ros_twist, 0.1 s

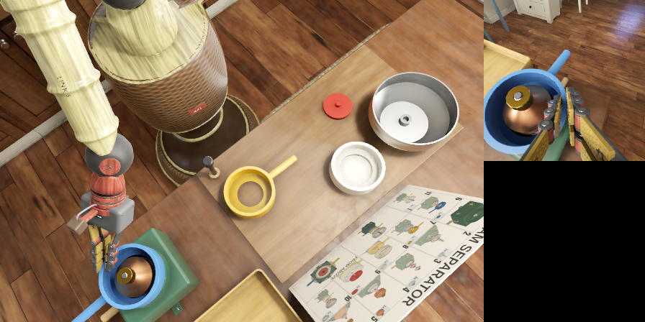R 514 -388 180, 36 -59 -72, -83 -55 3, 8. Camera 764 -96 939, -34 10 -94, 54 83 -11

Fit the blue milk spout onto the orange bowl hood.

twist: {linear: {x: 0.001, y: 0.000, z: -0.008}, angular: {x: 0.00, y: 0.00, z: 0.00}}
gripper: {position: 0.023}
